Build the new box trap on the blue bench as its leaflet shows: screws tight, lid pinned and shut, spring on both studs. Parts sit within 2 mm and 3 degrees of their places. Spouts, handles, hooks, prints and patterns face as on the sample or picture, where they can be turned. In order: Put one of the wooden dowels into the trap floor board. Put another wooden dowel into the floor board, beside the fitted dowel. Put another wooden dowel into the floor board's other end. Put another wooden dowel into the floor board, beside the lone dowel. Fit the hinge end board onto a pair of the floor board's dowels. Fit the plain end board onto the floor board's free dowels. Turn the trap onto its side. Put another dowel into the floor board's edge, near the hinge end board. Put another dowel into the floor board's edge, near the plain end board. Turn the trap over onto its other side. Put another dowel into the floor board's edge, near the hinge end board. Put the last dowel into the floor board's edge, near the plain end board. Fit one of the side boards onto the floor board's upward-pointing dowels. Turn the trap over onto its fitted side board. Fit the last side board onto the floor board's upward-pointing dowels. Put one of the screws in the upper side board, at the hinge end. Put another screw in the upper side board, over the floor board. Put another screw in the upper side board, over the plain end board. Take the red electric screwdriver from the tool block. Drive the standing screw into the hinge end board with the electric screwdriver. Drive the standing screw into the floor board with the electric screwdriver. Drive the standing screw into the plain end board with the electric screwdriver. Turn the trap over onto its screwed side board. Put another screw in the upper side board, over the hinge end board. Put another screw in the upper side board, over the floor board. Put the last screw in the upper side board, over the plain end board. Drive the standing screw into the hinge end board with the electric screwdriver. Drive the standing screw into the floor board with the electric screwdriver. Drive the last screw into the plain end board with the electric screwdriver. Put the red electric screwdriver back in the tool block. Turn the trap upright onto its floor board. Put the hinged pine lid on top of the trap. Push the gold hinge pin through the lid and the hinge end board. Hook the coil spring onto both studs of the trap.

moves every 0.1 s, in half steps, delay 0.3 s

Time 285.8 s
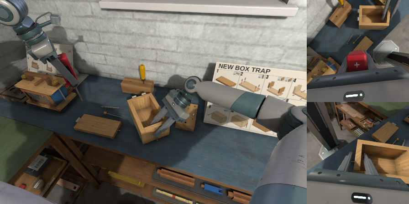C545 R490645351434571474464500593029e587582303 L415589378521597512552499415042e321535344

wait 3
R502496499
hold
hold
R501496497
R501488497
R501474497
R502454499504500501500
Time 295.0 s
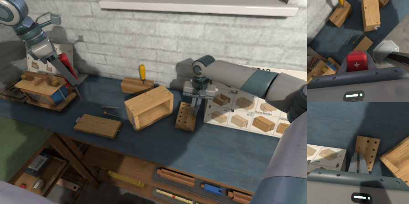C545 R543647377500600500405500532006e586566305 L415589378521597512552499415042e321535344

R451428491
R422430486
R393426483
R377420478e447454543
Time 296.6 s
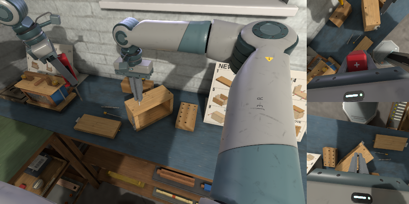C545 R475611368501600499405501532006e552541327 L415589378521597512552499415042e321535344

hold
R501498496501500502500
R501498497
hold
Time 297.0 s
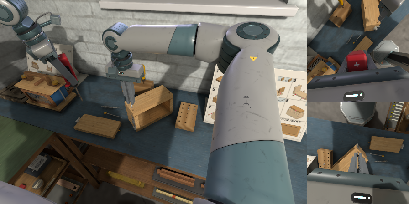C545 R469613367500600500405501533006e546542330 L415589378521597512552499415042e321535344

R502504499
R503512501
R503518501
R503520501
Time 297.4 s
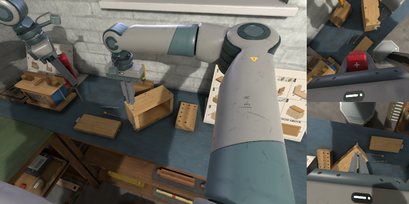C545 R469613367500600500405500533006e546543330 L415589378521597512552499415042e321535344

R502516499
R502514499
R501510497
hold
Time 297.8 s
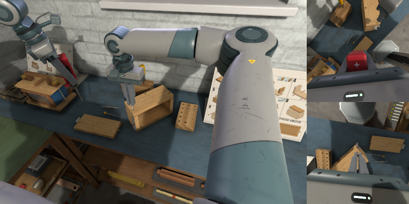C545 R469617368500600500405500533006e546544331 L415589378521597512552499415042e321535344

hold
hold
hold
R501506497
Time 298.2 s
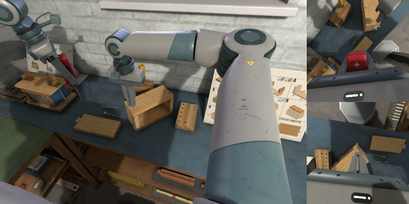C545 R470618368500600500405500533006e546546331 L415589378521597512552499415042e321535344

R501514497
R501520497
R501520496
R501514496
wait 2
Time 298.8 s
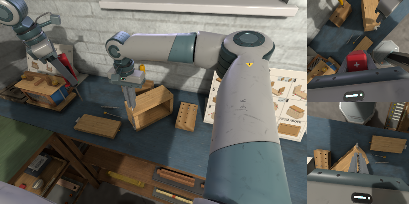C545 R470621368500600500405500533006e546547331 L415589378521597512552499415042e321535344

R499500498500500500513
hold
hold
hold
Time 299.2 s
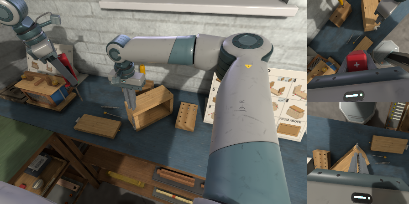C545 R470622368500600500405500533006e546548331 L415589378521597512552499415042e321535344

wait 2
R503484495
R503470497
R510458499e508474491
R524458502
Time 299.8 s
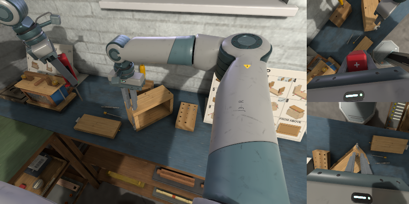C545 R469622368500600500405500533019e546548331 L415589378521597512552499415042e321535344

R553470512
R582484519
R616494531
R641498537e583512459
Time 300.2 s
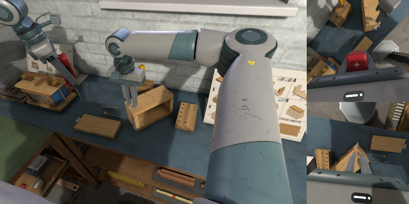C545 R471617368500600500405500533019e547545330 L415589378521597512552499415042e321535344

R655500541e584512455
R659504539e580516454
R656520538e572526457
R650540538e563538462
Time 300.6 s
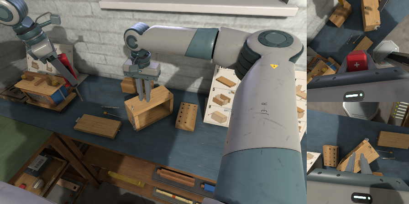C545 R487615373500600500405500533019e558545325 L415589378521597512552499415042e321535344

R639572536e554552467
R623596532e542564475
R604610526e532566481
R587604521e520560489
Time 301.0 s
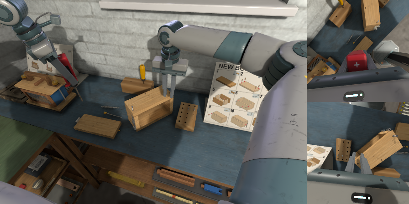C545 R510617379500600499405500532019e571549317 L415589378521597512552499415042e321535344

R566582516
R545556508
R525528504
hold
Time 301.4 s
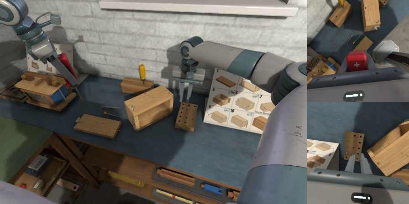C545 R532635386500600499405500532019e577559314 L415589378521597512552499415042e321535344

hold
hold
R499506496
R499516496502502499500
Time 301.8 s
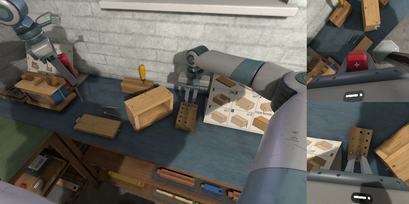C545 R538643387500600500405500532019e579563313 L415589378521597512552499415042e321536344

R499526496
R499530496
R499528498
R499522498
R501512497
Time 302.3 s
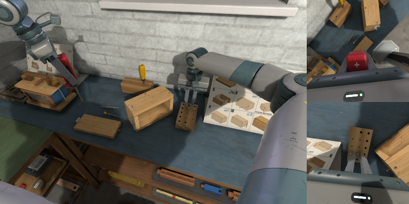C545 R538645387500600500406500533019e579565313 L415589378521597512552499415042e321536344

hold
hold
R501500497501500502481
hold
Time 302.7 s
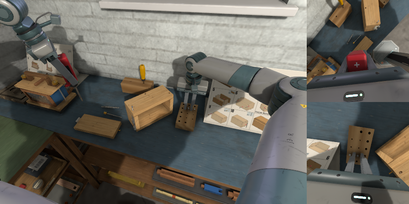C545 R537649387500600500406500533019e578567313 L415589378521597512552499415042e321536344

hold
hold
hold
hold
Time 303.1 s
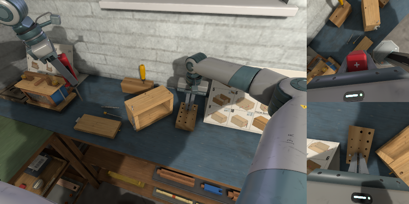C545 R538650387500600500406500533006e579567313 L415589378521597512552499415042e321536344

R501486497
R501470497
R501442497
R499422496e498458501
R499404496e496446501
R497394497
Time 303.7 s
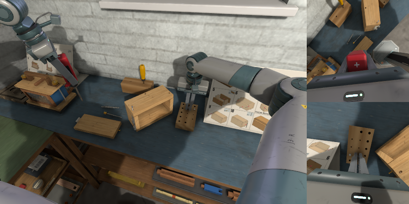C545 R538648387500600501406499533006e579567313 L415589378521597512552499415042e321536344

R492382496
R485374499
R470380499
R454398503e465446520
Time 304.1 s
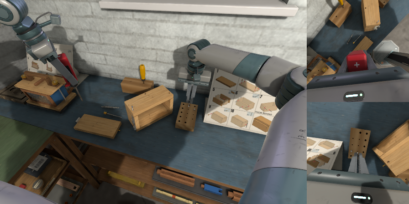C545 R537634387500600501406499533006e579558312 L415589378521597512552499415042e321535344

R430426505e451454531
R406450509
R381476511
R363492514
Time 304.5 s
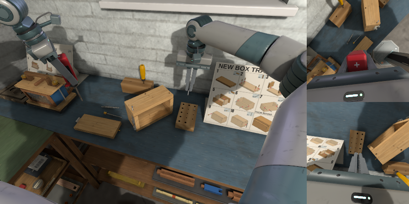C545 R533614387500600501406499533006e577549313 L415589378521597512552499415042e321535344

R351504516e399498564
R349512515e396504560
R359518514e398504554
R377520512
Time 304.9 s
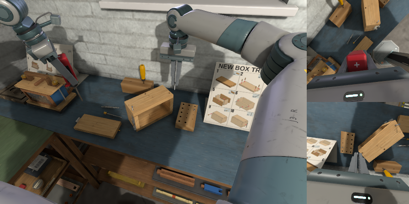C545 R515608389500600500406500533006e566544320 L415589378521597512552499415042e321535344

R408518508
R438512504
R468506500
hold
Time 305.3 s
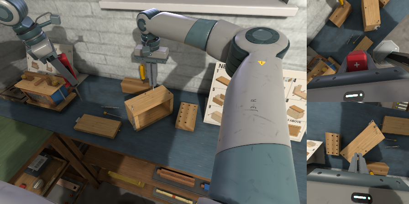C545 R491611392500600500406500533006e549545329 L415589378521597512552499415042e321535344

hold
hold
hold
R502508499
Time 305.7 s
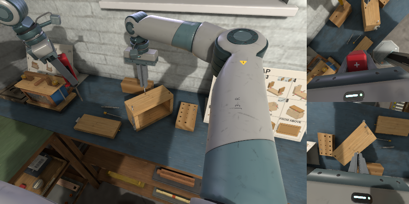C545 R483613393500600500406500533006e543546332 L415589378521597512552499415042e321535344

R503518503499500498500
R503524503
R503522501
R502516499
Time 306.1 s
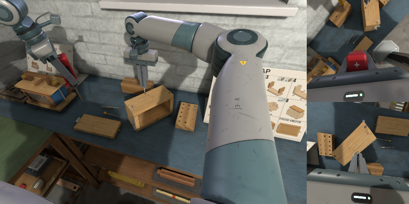C545 R483614394500600500406500533006e543546332 L415589378521597512552499415042e321535344

R501512497
hold
hold
hold
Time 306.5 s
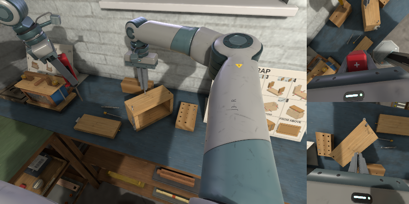C545 R483618394501600500406500533006e542549333 L415589378521597512552499415042e321535344

hold
R503506497
R503514497
R503520495
R503520495
hold
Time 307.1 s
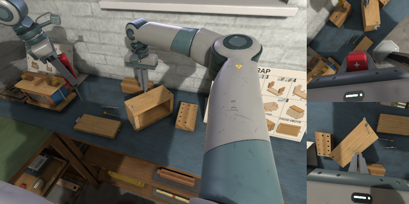C545 R483619394500600500406500533006e542549333 L415589378521597512552499415042e321535344

R503506497
hold
hold
R503500497500500500513
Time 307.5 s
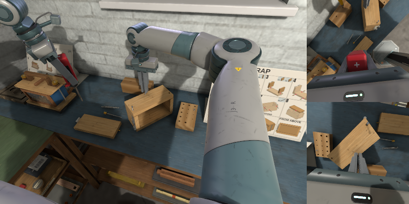C545 R483622394500600500406500533006e543551333 L415589378521597512552499415042e321535344

hold
hold
hold
hold
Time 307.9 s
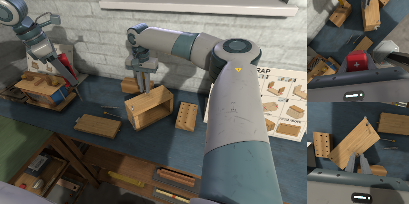C545 R483622394500600500406500533019e543552333 L415589378521597512552499415042e321535344

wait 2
R501486497
R501472497e492482501
R503460497
R511458494
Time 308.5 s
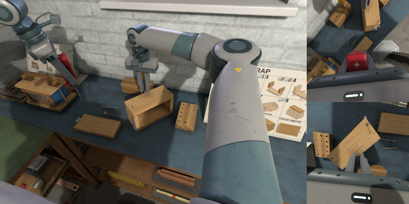C545 R483622394500600500406500533019e543552333 L415589378521597512552499415042e321535344

R535470490
R561482488
R597492482
R625496477e591500457
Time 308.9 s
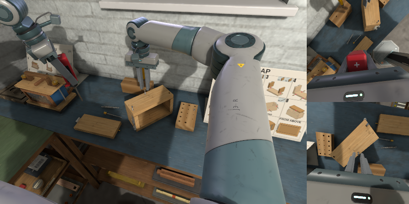C545 R484617394500600500406500533019e543548332 L415589378521597512552499415042e321535344

R645502474e597500450
R651510472
R647530473
R642552475
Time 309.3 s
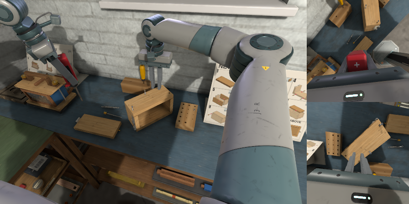C545 R500616392500600500406500533019e554548328 L415589378521597512552499415042e321535344

R630578477
R618596479e563554456
R599600481
R583592485
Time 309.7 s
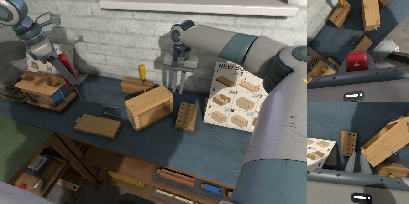C545 R524621388500600501406500533019e571550318 L415589378521597512552499415042e321535344

R561572488
R541550490
R523526492
hold
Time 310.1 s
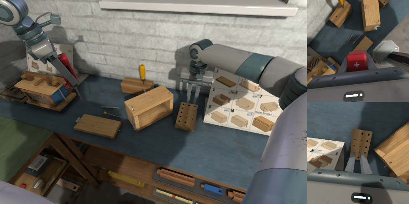C545 R539636386500600500406500533019e581559311 L415589378521597512552499415042e321535344

R503502497
hold
hold
hold
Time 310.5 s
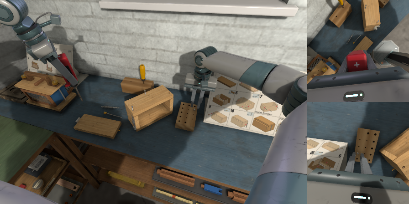C545 R545642384500600500406500533019e583563309 L415589378521597512552499415042e321535344

R501506497
R499514498500498500500
R499524498
R499530498
R501528497
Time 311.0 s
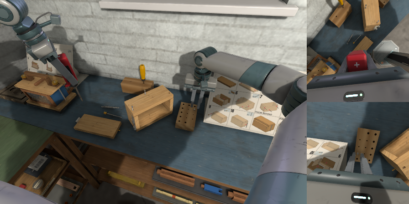C545 R545643385500600500406500533019e583563309 L415589378521597512552499415042e321535344

R501524497
hold
hold
hold
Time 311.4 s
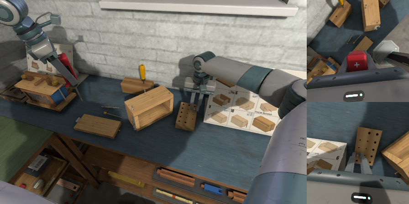C545 R545648385500600500405500532019e583566309 L415589378521597512552499415042e321535344

R501500496500500500481
hold
hold
R501498497
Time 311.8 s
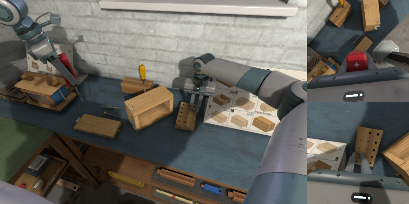C545 R545649385500600500405500532019e583567309 L415589378521597512552499415042e321535344

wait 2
R499486498
R499472498e497482503 Le503500503
R499444498e497468503
R499424496e498458501
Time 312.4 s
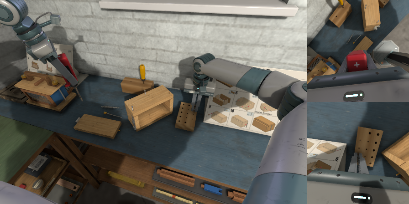C545 R545649385500600500405500532006e583567309 L415589378521597512552499415042e321535344

R496408499500504500500e497454499
R487404500500508500500e488452508
R472396505500516500500e478448516
R456388508500524500500e469442521
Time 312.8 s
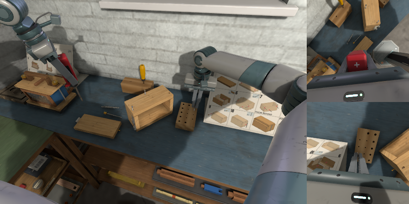C545 R545641385500600500405500533006e583563309 L415589378521597512552499415042e321535344

R445394512500528500500
R437410513500528500500
R425440517500528500500
R412464521500528500500
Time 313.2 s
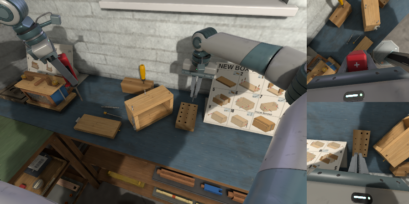C545 R541626386500600500408500540006e581554310 L415589378521597512552499415042e321535344

R400484523500528500500e429488551
R398494524500526500500e426490550
R415498518502520499500
R441498512503514501500
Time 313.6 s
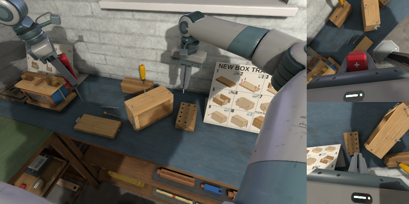C545 R529614389500600500416500555006e573547316 L415589378521597512552499415042e321535344

R470498504503508501500
R487498500501504502500
hold
hold
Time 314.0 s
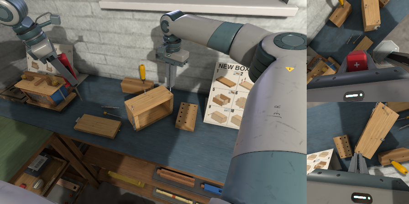C545 R513613393501600500424500565006e563545322 L415589378521597512552499415042e321535344

hold
R504506499
R507516502
R507522502
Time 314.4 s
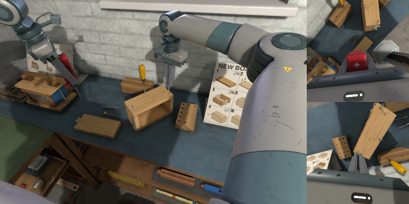C545 R512613393500600500425500566006e562546323 L415589378521597512552499415042e321535344

R504522501
R502518499
R501512497
R501506497
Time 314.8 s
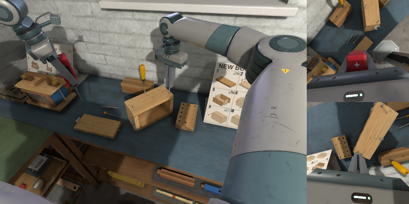C545 R513616394500600500425500566006e562547323 L415589378521597512552499415042e321535344

hold
hold
hold
R501506496
